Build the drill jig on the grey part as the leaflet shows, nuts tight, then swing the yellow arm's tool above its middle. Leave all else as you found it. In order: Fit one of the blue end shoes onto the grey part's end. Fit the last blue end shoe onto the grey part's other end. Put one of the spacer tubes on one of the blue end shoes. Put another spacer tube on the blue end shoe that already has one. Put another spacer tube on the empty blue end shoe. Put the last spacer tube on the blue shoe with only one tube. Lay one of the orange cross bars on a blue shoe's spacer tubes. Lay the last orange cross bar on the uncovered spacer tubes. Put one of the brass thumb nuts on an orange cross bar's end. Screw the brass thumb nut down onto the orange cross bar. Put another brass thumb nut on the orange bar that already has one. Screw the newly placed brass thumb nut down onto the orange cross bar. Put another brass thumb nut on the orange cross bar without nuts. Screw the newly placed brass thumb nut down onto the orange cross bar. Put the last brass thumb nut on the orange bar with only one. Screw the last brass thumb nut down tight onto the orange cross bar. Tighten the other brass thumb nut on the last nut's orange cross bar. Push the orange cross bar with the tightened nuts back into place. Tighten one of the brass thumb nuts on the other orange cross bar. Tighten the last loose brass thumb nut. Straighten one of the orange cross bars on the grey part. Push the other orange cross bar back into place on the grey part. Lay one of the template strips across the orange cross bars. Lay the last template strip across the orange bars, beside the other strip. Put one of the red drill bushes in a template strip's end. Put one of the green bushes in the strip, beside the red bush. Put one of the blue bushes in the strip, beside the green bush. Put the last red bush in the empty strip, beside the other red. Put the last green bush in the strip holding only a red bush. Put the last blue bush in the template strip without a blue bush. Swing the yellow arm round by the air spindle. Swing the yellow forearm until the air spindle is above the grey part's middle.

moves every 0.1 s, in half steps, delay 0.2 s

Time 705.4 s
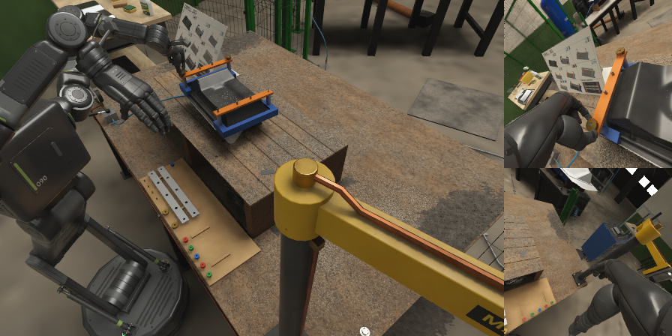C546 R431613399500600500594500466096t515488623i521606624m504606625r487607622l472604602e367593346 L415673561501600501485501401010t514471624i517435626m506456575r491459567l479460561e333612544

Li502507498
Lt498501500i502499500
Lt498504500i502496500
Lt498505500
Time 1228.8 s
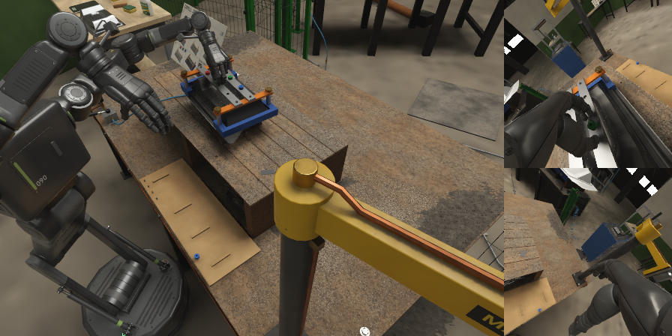C546 R431613399500600500594500466096t515488623i521606624m504606625r487607622l472604602e367593345 L455672538501600494447506584036t515481624i524430625m506430625r490460564l478460557e371640548

L498492499
L499478497t501499501r500500501l500501501
L497464497t500496500r500500501
L494458483t500495500
L486458463l501500501
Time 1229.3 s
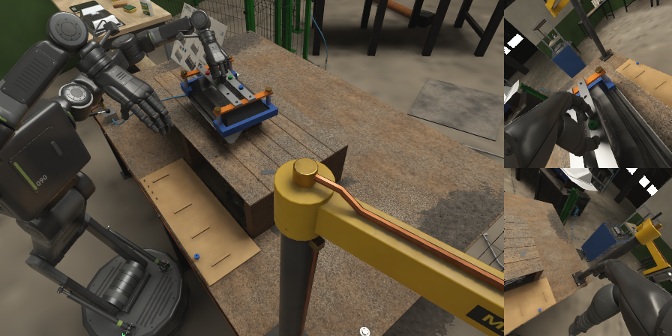C546 R431613399500600500594500466096t515488623i521606624m504606625r487607622l472604602e367593345 L455670538501600494447506584036t516481625i524431625m506430625r490460565l478461559e372641548

L477468436500498500500
L470480410500496500500
L463494392500494500500
L463502388500494500500
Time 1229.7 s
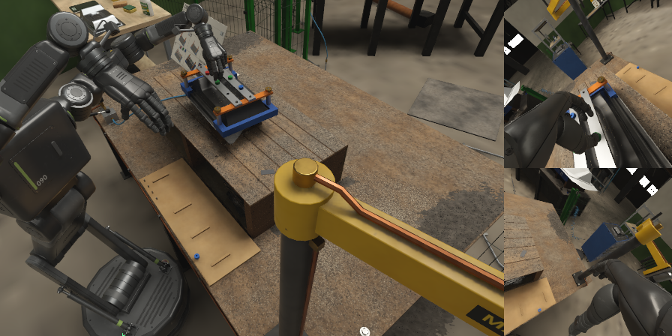C546 R431613399499600500594500466096t515488623i521606624m504606625r487607622l472604602e367593345 L452663529502600495446505584031t516477625i524431625m506430625r490460566l479461560e367637549

L467510389
L469516388499496502500
L475524390500494500500
L481530390500494500500
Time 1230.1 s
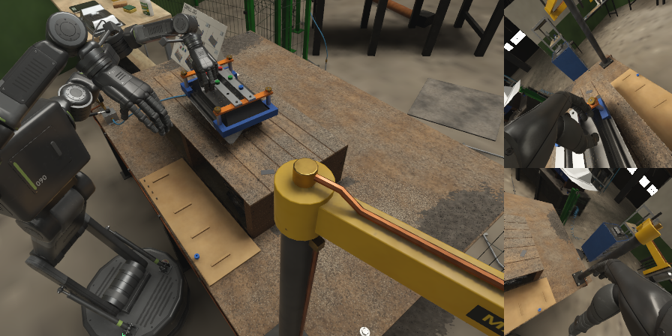C546 R431613399500600500594500466096t515488623i521606624m504606625r487607622l472604602e367593345 L445664507501600495443505582031t516477625i524431625m506430625r490460566l479461560e361633550

L488540395500494500500
L494550397500496500500
L498562403502496501500
L499570410
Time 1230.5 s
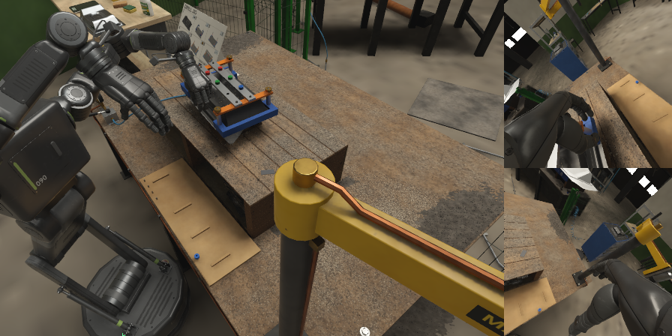C546 R431613399500600500594500466096t515488623i521606624m504606625r487607622l472604602e367593345 L442671486501600496439503580031t516477625i524431625m506430625r490460566l479461560e366635549

L499576416500498500500
L495578417500498500500
L491578420
L488578417503500499500
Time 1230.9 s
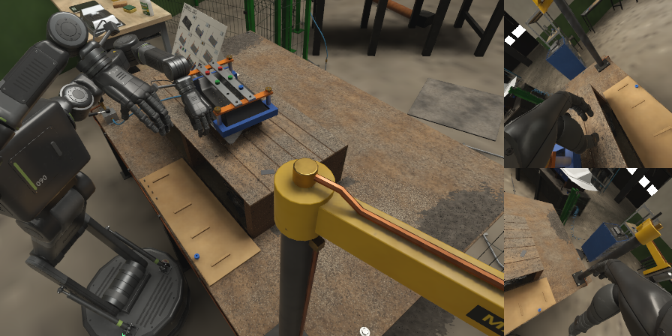C546 R431613399500600500594500466096t515488623i521606624m504606625r487607622l472604602e367593345 L442686469500600497438502579031t516477625i524431625m506430625r490460566l479461560e377645546

L488576419
L487578416e551568461
L485576420500498500500
L486574418
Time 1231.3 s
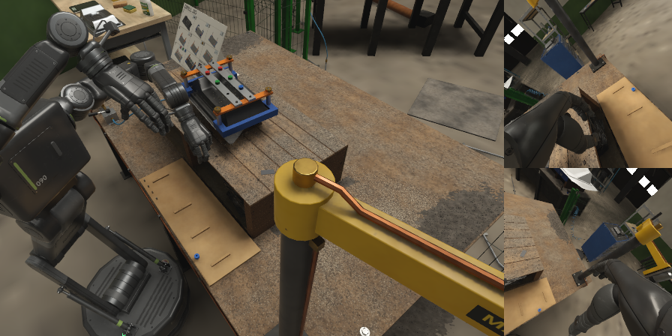C546 R431613399500600500594500466096t515488623i521606624m504606625r487607622l472604602e367593345 L440703452500600498438501578031t516477625i524431625m506430625r490460566l479461560e389660539

L484576417502496501500
L487576416503496499500
L487574416501494498500
L487574414501494498500
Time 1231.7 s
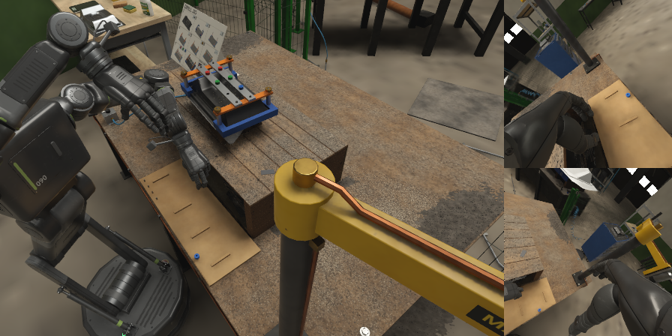C546 R431613399499600500594500466096t515488623i521606624m504606625r487607622l472604602e367593345 L437719435500600499436500577031t516477625i524431625m506430625r490460566l479461560e397675527

L489572415500492500500
L491572416500492500500
L491574416501490498500
L492576418501490498500
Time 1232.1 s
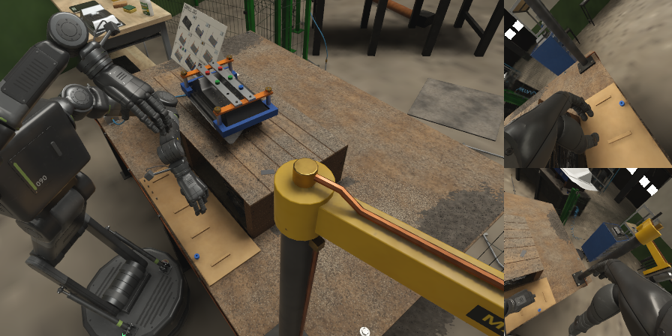C546 R431613399499600500594500466096t515488623i521606624m504606625r487607622l472604602e367593346 L435734418499600499433500574031t516477625i524431625m506430625r490460566l479461560e401691511

L493578423501488498500
L495582428500488500500
L496578443500492500500e487538438
L497564467501496498500e489524462
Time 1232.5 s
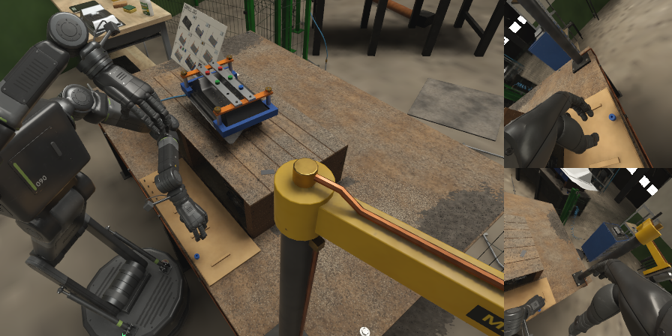C546 R431613399499600500594500466096t515488623i521606624m504606625r487607622l472604602e367593346 L434750402500600500427500569031t516477625i524431625m506430625r490460566l479461560e399704494

L499538487
hold
hold
hold
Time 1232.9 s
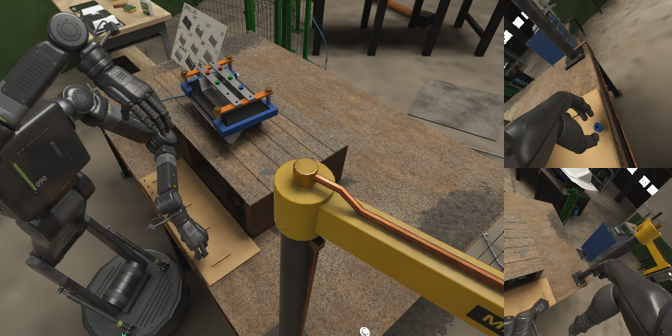C546 R432613399499600500594500466096t515488623i521606624m504606625r487607622l472604602e367593346 L434762395500600501426499567031t516477625i524431625m506430625r490460566l479461560e397707488

hold
L498508499
L496518499
L496524499
